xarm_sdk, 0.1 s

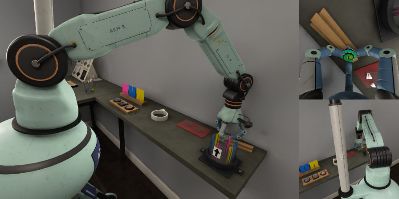R 593 -25 13, 1 -1 -100, -82 57 -1, 37, tips 0 -26 132, 24 13 132, -24 13 132. Base. Camera 98 -463 410, 29 88 -36, 95 -31 1
arm.set_servo_cartesian([592.7, -24.6, 12.7, -179.5, -0.1, -124.9])
arm.set_gripper_position(223)
arm.move_thumb(0.0, -25.6, 132.1)
arm.move_index(23.9, 13.1, 132.1)
arm.move_middle(-23.8, 12.7, 132.1)
base.move(0.0, 0.0, 0.0)

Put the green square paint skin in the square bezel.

arm.set_servo_cartesian([592.8, -24.6, 16.7, -179.5, -0.1, -124.9])
arm.set_gripper_position(134)
arm.move_thumb(0.0, -25.3, 132.0)
arm.move_index(20.9, 12.5, 130.9)
arm.move_middle(-20.1, 12.3, 130.8)
